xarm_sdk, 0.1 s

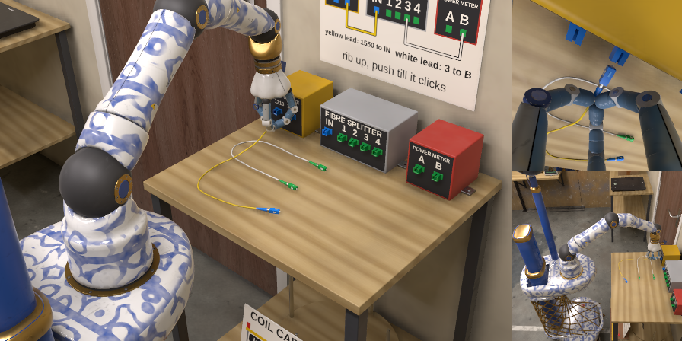R 651 69 50, 2 -8 -100, -21 -97 7, 2, tips 0 -12 133, 4 4 133, -9 4 132. Base. Camera -520 -758 868, 67 51 -55, 58 -81 -4
arm.set_servo_cartesian([651.2, 69.0, 50.5, 175.9, -2.3, -12.1])
arm.set_gripper_position(12)
arm.move_thumb(0.0, -11.6, 133.0)
arm.move_index(4.4, 4.0, 133.3)
arm.move_middle(-8.5, 4.1, 132.2)
base.move(0.0, 0.0, 0.0)

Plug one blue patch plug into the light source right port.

arm.set_servo_cartesian([656.6, 68.1, 50.2, 175.9, -2.4, -12.1])
arm.set_gripper_position(2)
arm.move_thumb(0.0, -7.7, 130.8)
arm.move_index(0.4, 0.9, 130.2)
arm.move_middle(-5.5, 3.0, 130.2)
base.move(0.1, -0.1, 0.0)
